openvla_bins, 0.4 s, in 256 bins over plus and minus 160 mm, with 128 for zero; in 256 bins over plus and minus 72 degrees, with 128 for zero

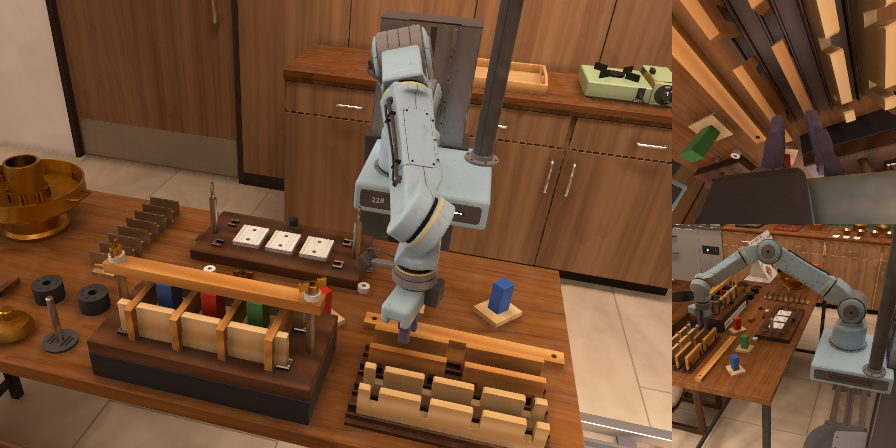R 118 161 916, -1 87 50, -47 44 -77, 22. Base. Camera 704, 5 -86 -51

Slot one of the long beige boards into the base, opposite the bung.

149 156 92 130 110 121 79 128 128 128
